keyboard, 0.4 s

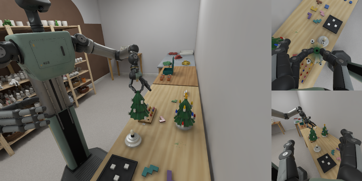R -338 195 352, 72 11 69, 69 3 -73, 126, tips 0 -75 145, 23 74 147, 0 74 147, -23 74 147. L -19 367 780, 6 80 -60, -99 -1 -11, 12, tips 0 16 144, 23 -79 145, 0 -14 146, -23 -89 140. Base. Camera 688, -4 42 91, 100 9 0

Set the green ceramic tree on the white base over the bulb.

L> a14 s27 x12
